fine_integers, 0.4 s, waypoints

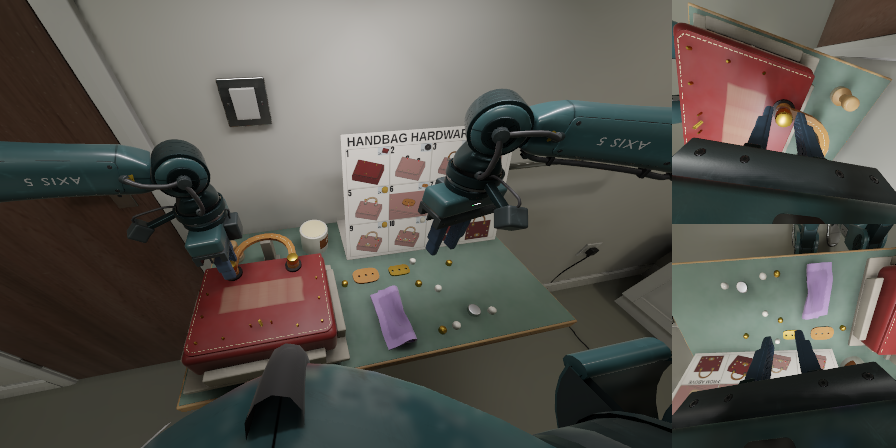R 353 -248 173, -1 0 -100, -18 98 0, 30. L 420 139 115, 0 0 -100, 100 9 0, 30. Base. Head -10 43. Camera 111 -15 482, 72 -13 -68, -18 -98 0
35330,-24811,17261,2874,-31199,32,2981,41987,13930,11509,21185,23186,50,3023,0,0,0,-1762,7506

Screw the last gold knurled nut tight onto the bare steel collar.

35327,-24813,17262,2874,-31199,33,2981,41986,13929,11512,26281,17180,47,23,-12,-6,0,-1759,7505
